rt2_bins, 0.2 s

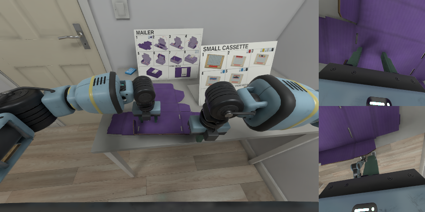R 396 -154 58, 0 -1 -100, 0 -100 1, 0. L 513 50 16, 11 0 -99, 1 -100 0, 56. Base. Camera 215 0 449, 67 0 -74, 0 -100 0

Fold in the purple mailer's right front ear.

0 144 124 111 128 128 130 255 128 128 128 128 128 128 125 128 128 128
